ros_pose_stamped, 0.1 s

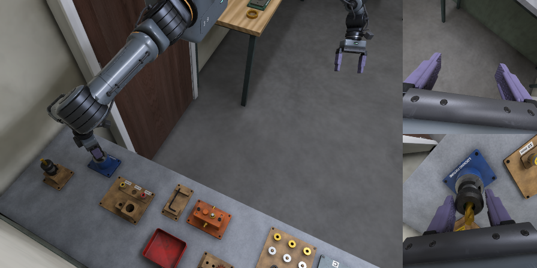R -202 -508 979, 0 0 -100, 87 -49 0, 52. L 605 286 1063, 25 -70 -67, -90 -43 12, 94. Base. Camera 485 -853 2018, -27 48 -83, 89 45 -3
right_pose: {position: {x: -0.2020, y: -0.5077, z: 0.9791}, orientation: {x: 0.864, y: 0.504, z: 0.001, w: 0.000}}
right_gripper: {position: 0.0520}
left_pose: {position: {x: 0.6054, y: 0.2855, z: 1.0630}, orientation: {x: 0.785, y: -0.466, z: 0.312, w: 0.263}}
left_gripper: {position: 0.0940}
base: {forward: 0.0000, left: 0.0000, turn_left: 0.000}

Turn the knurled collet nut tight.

right_pose: {position: {x: -0.2022, y: -0.5075, z: 0.9791}, orientation: {x: 0.866, y: 0.500, z: 0.001, w: 0.000}}
right_gripper: {position: 0.0120}
left_pose: {position: {x: 0.6052, y: 0.2854, z: 1.0629}, orientation: {x: 0.785, y: -0.466, z: 0.312, w: 0.263}}
base: {forward: 0.0002, left: 0.0001, turn_left: 0.000}
